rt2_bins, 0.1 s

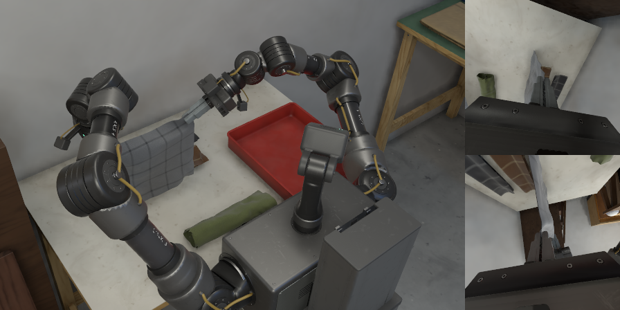R 492 15 238, 14 86 -49, -99 13 -6, 2. L 499 279 239, 19 -5 -98, 98 -1 19, 2. Base. Camera -474 658 1212, 56 -46 -69, -61 -79 3

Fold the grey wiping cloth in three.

0 125 128 126 128 128 128 255 125 128 126 128 129 128 254 128 128 128
